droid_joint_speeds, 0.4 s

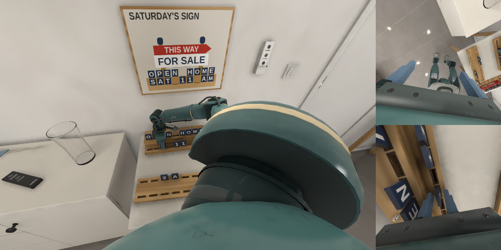R joints 53 57 -73 70 -105 69 -28, 476 -434 57, -1 -1 -100, -66 75 0, 27. L joints 145 37 -113 98 -46 98 -124, 383 163 541, 0 0 -100, 0 -100 0, 110. Torso joints 471. Base. Head -58 40. Camera 74 -72 649, 41 -65 -64, -85 -53 0

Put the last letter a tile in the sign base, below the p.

[0.05, 0.20, 0.03, 0.40, 0.00, 0.14, 0.20, 0.76, 0.00, 0.00, 0.00, 0.00, 0.00, 0.00, 0.00, 0.00, 0.000, 0.000, 0.000, 0.000, 0.00, 0.00]
